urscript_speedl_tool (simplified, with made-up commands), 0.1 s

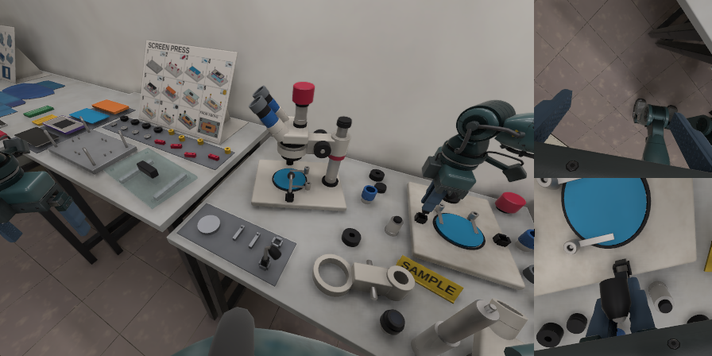R 378 390 361, 0 100 0, -39 0 -92, 13. L -403 346 250, 0 100 -1, 99 1 12, 110. Base. Camera 1233, 0 65 76, 100 0 0

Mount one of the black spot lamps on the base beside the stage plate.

right: speedl(in_tool([-0.003, 0.001, 0.046, 0.00, 0.00, 0.00]), a=5)
right: rq_move(255)
left: speedl(in_tool([0.000, 0.000, 0.000, 0.00, 0.00, 0.00]), a=5)
left: rq_move(0)
set_base([0.000, 0.000, 0.00])
